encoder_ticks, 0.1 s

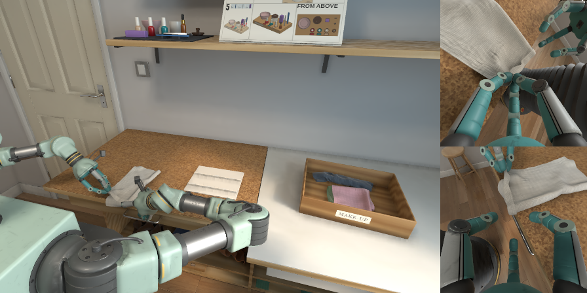R joints 76 47 -91 131 -140 42 -40, 437 -8 23, 31 76 -57, 69 -60 -41, 62, tips 0 -39 146, 34 19 147, -34 19 146. L joints 80 56 -81 106 -85 71 -84, 472 148 42, -1 -68 -73, -29 -70 65, 0, tips 0 6 148, 8 -6 150, -7 -3 148. Torso joints 222. Base. Camera -168 -501 666, 85 23 -47, 26 -97 1
2912,2577,1007,3537,450,2528,1589,62,0,-39,146,34,19,147,-34,19,146,2957,2679,1123,3253,1085,2859,1088,0,0,6,148,8,-6,150,-7,-3,148,222,0,0,2048

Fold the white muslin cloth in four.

2912,2577,1008,3537,450,2528,1589,62,0,-39,146,34,20,147,-34,20,146,2942,2700,1133,3295,1065,2819,1026,9,0,-10,139,-13,8,136,11,6,136,222,0,0,2048
